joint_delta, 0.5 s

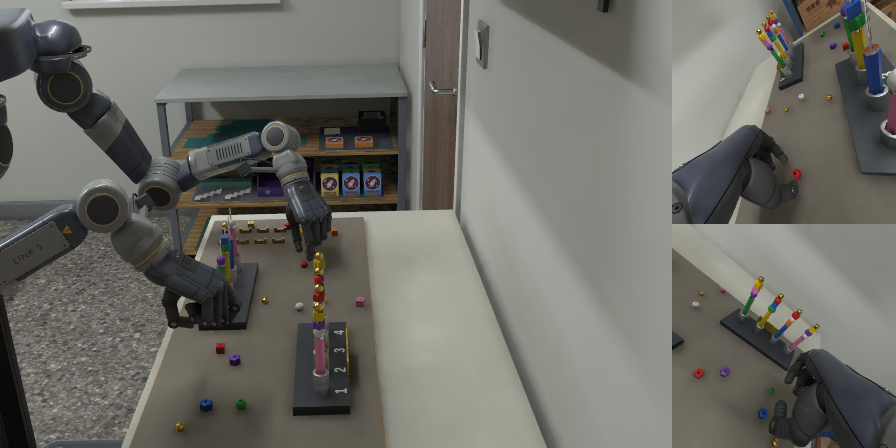R joints -91 -53 99 120 47 -79 19, 423 -318 890, 0 0 -100, 100 1 0, 14, tips 17 26 106, 17 68 108, 7 44 74, -10 40 66, -21 39 59. L joints 24 38 -33 77 48 -83 -47, 551 126 808, 0 0 -100, -50 87 0, 16, tips 15 -25 124, 15 -69 126, 7 -43 74, -10 -41 66, -21 -39 59. Torso joints 529. Base. Camera 631 -1271 1462, -1 92 -39, 100 0 -3

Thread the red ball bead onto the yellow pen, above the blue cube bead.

Rt500500500m500500500r500500500l500500500 L500485498485495521482501t500500500i500500500m500500500r500500500l500500500 B500500500
